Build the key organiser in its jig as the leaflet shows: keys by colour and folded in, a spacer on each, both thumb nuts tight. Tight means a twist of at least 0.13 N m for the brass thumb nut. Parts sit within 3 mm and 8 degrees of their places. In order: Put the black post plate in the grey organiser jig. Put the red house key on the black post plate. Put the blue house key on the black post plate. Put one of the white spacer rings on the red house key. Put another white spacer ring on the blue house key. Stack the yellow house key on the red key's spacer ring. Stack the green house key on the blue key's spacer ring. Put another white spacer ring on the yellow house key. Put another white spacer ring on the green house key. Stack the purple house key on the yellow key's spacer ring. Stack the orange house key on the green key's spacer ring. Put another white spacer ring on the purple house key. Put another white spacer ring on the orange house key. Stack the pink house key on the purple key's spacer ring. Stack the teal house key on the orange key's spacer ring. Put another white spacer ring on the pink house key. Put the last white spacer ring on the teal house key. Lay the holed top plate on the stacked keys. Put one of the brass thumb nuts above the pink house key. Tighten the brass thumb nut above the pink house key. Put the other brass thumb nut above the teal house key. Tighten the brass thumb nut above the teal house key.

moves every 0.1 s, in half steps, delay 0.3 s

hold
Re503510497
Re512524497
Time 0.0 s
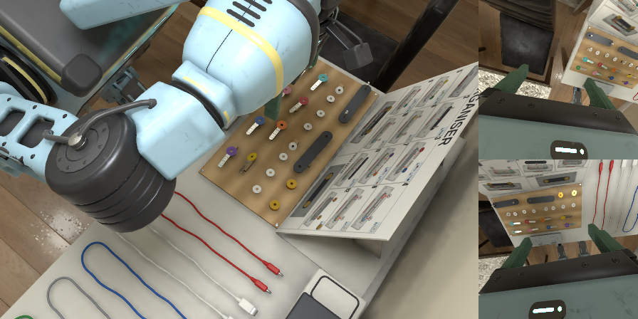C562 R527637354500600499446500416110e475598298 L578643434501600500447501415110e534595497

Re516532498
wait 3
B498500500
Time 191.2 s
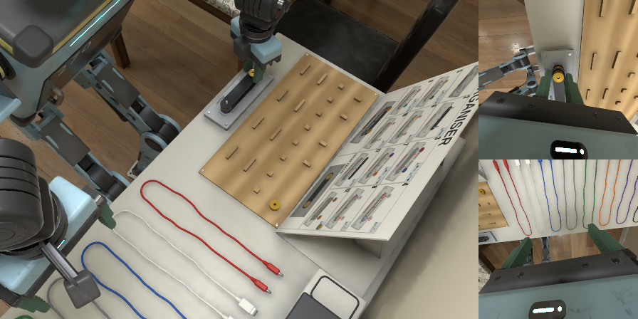C562 R457637286501600499446500416110e389617271 L517695405501600500563500422026e545638476

hold
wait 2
L500500500500548500500e500492500
L500500500500598500500
L500502500500614500500
L500502500500616500500e500498500
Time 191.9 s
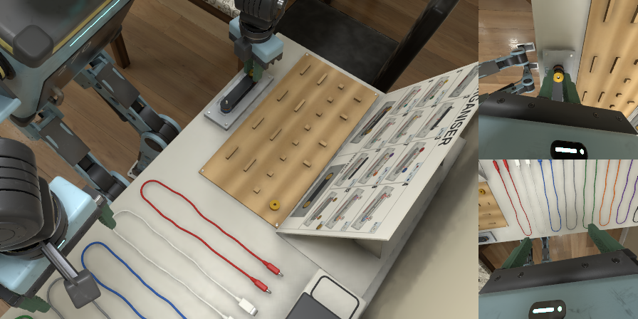C562 R457637286501600499446500416110e389616271 L517695405501600500562500422018e545638476

L500502500500616500500
L500502500500616500500e500496500
L500502500500616500500
L500502500500616500500e500496500
L500502500500616500500
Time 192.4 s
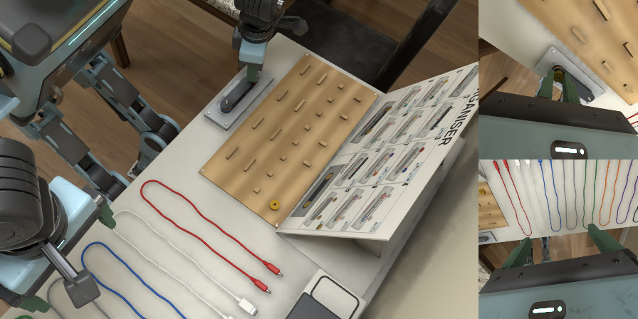C562 R457637286501600499446500416110e388616271 L517695405501600501460501408018e545637476

L500502500500616500500e500496500
L500502500500616500500
L500502500500616500500
L500502500500616500500e502492500
L500502500500616500500
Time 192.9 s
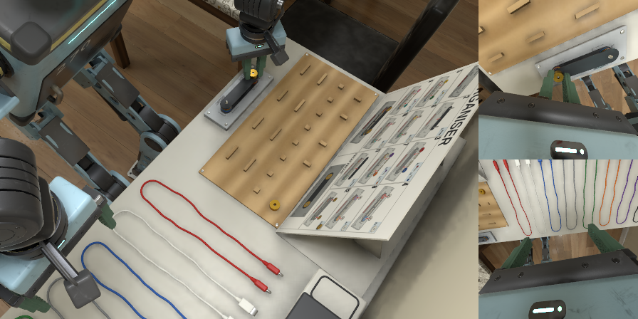C562 R457637286501600499446500416110e388616271 L517695405501600501400501494018e545636476

L500502500500616500500
L500502500500618500500e500498500
L500502498500616500500
L500502498500616500500
L500502498498616500500e499496502
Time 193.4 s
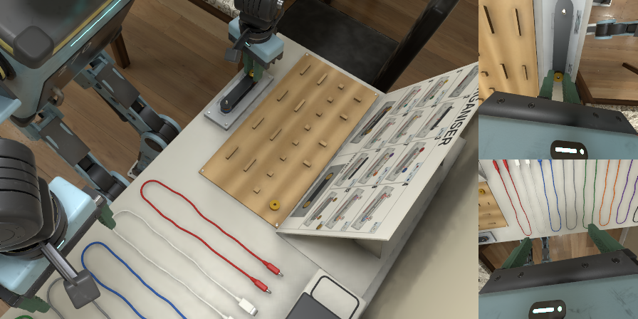C562 R457637286501600499446500416110e389617271 L518695405501600500449500586018e545635476

L500502500498618500500
L498502500500618500500
L498502500500610500500e500498498
L500502498500570500500
L500500498
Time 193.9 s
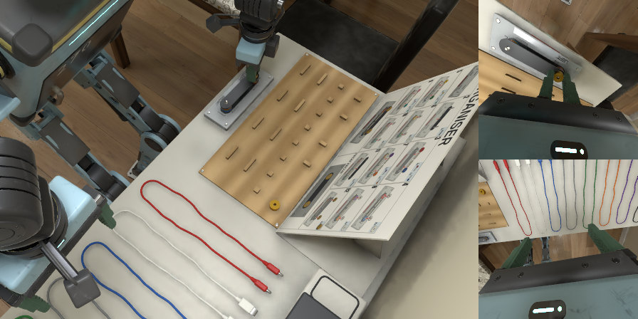C562 R457637286501600499446500416110e388616271 L518695405501600500553499585018e545635476

hold
hold
L500500498500544500500
L500500498498580500500
L498500499499558502500
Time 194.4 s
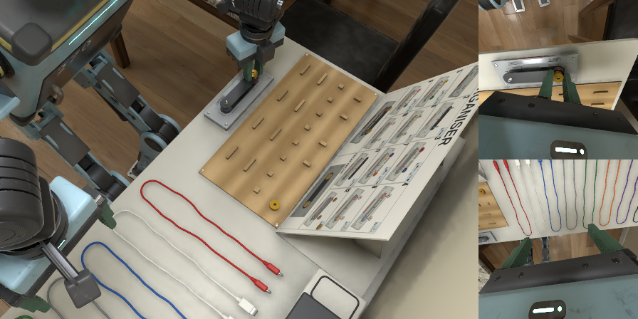C562 R457637286501600499446500416110e388616271 L517695405501600500583499556019e545634476

hold
L498500500500504500500
hold
hold
L498500500500500502510
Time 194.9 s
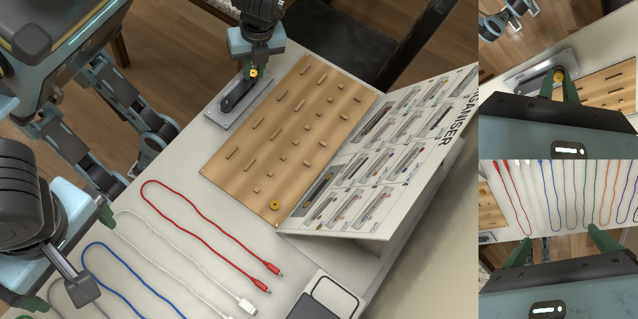C562 R457637286501600499446500416110e388616271 L518695404501600500598499521018e545635476

hold
L500500500500500500500
hold
hold
hold
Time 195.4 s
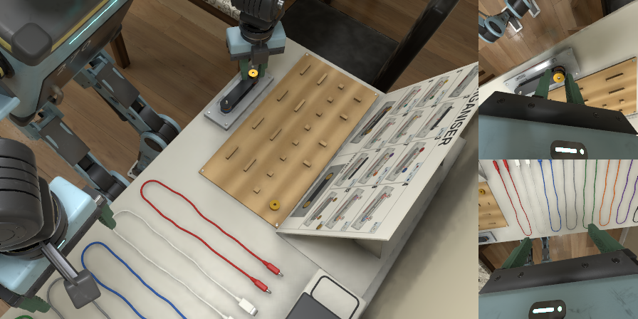C562 R457637286501600499446500416110e388616271 L517695404501600500598499521028e545635476

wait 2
L500496500
L500488500e500486498
L501480496500498500500
L503474479500480500500
L506476457500456500500
L510486432500430500500
L511496413502410501500e509492413
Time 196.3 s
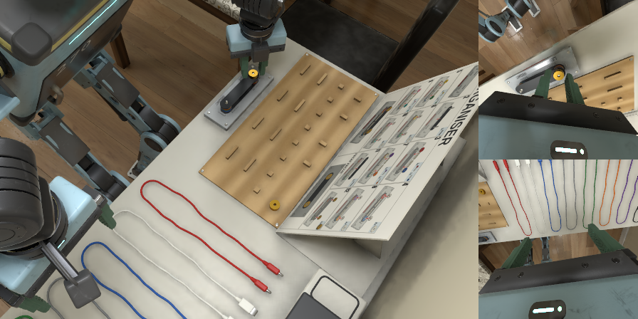C562 R457637286501600499446500416110e388616271 L517692404501600500597499524028e545632474

L513500404502402501500e506496408
L512500402500400500500e497496406
L513500404500400498500
L514500401500400498500
L513504404500400500500
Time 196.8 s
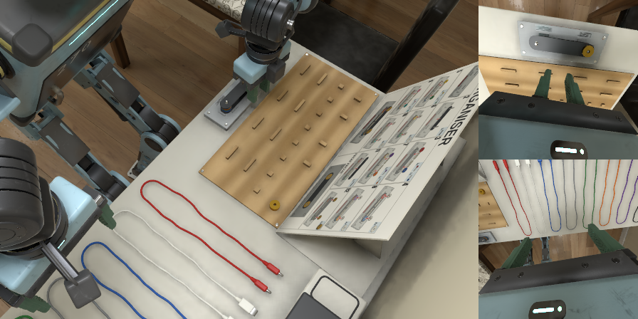C562 R457637286501600499445500416110e389616271 L520690382500600501554499584028e547631452

L513500404500400500500e479500419
L513500404500400500500e472496414
L513502404500400498500e466500416
L512514402500400498500e459508413
L513528406500402500500e454516417
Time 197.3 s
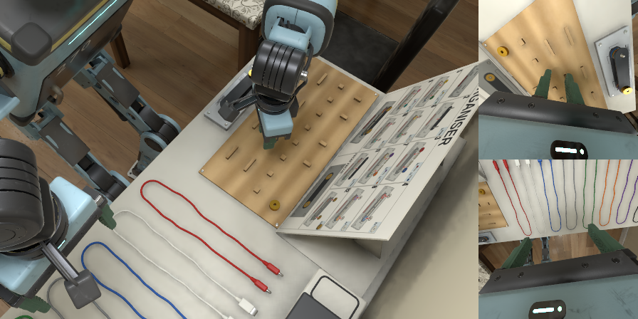C562 R457637286501600499446500416110e389616271 L524689356501600501463499593028e541631428

L511530423500420500500
L507526447500444498500
L504520474500470498500
hold
hold
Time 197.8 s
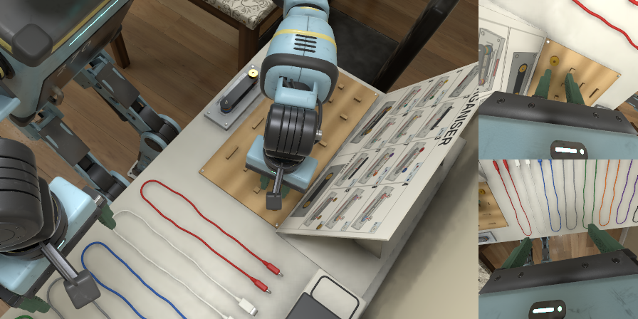C562 R457637286501600499445500416110e388616271 L527694332501600501406500534028e529634407

L502500500
hold
hold
L500510502
L501520504
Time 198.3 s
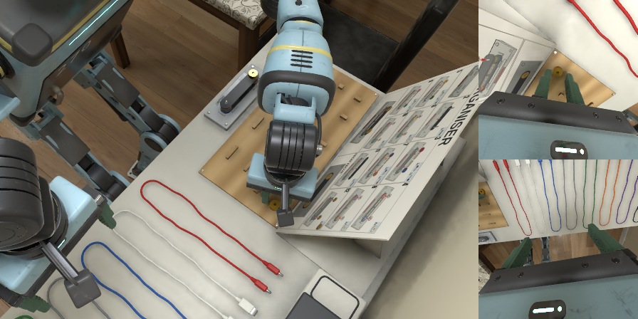C562 R457637286501600499446500416110e388616271 L527696330502600501404501527028e529635406

L500522502
L500520500
L500516500
L500510500
hold
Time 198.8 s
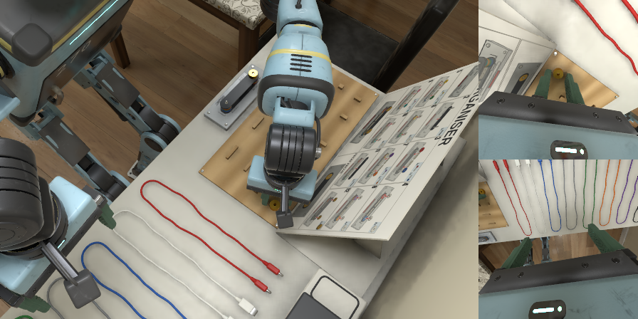C562 R457637286501600499446500416110e388616271 L528699330502600501404501527028e529638407

hold
L500500500498500500486
hold
hold
hold
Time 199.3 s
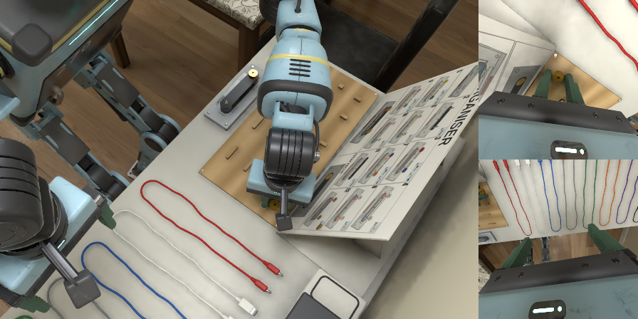C562 R457637286501600499446500416110e388616271 L528701330502600501404502527028e529638407

hold
L500500500500500500494
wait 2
L500488500
L499474502500496500500
L492460518502478500500
L485452537502458500500e523462533
L479458557500436502500
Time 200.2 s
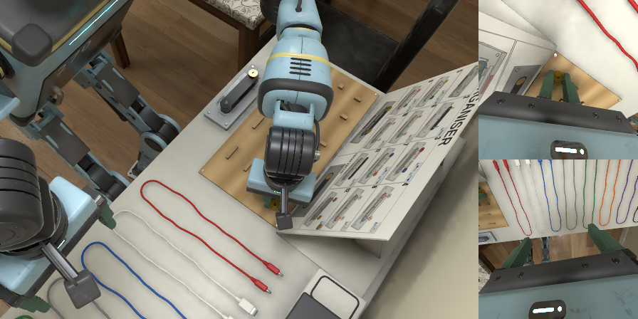C562 R457637286501600499446500416110e388616271 L528699330502600500404502526018e529637407

L474472568500418502500
L470486576502410501500
L468492578502408501500e530486562
L469498580502408501500e525482560
L469500580502408501500
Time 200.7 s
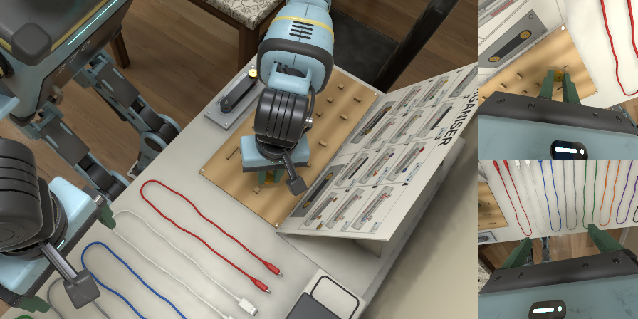C562 R457637286501600499446500416110e388616271 L522690344502600500404502472018e538630421

L468500578500406502500
L467502581500406502500
L467500581502406501500e515492558
L469500580502406501500e509488553
L468500578502406500500e510488555
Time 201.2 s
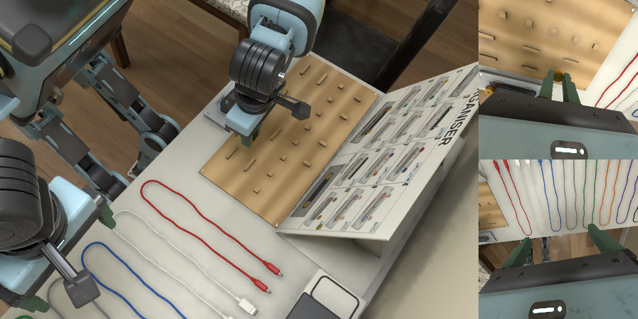C562 R457637286501600499446500416110e388616271 L514690365501600500460500408018e544628437

L473500565500422500500
L479500549502444501500
L490498525502468501500
hold
hold
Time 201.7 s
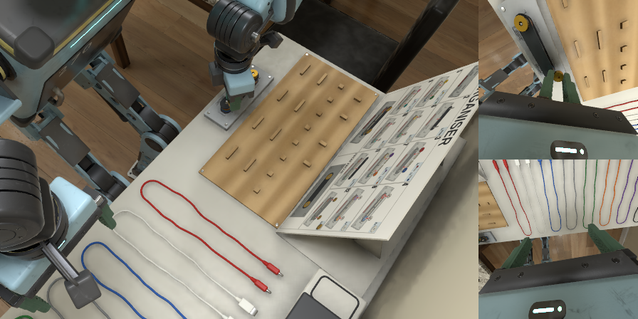C562 R457637286501600499446500416110e389617271 L506690385501600500538499408018e546625450

hold
L495506497
L490512494
L490514494
L497512497
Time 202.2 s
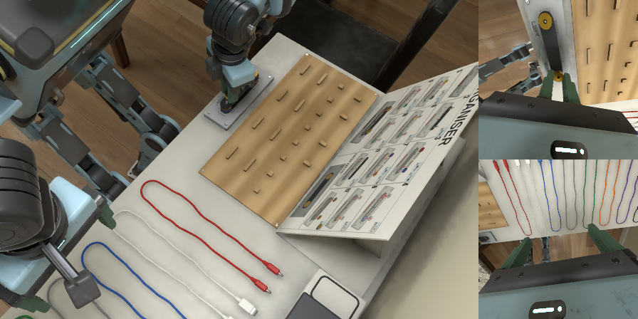C562 R457637286501600499446500416110e389617271 L505690387501600501546500411018e546626450

L500510500
L500510500
L500508500
L500506500498508500500
L500504500498546500500
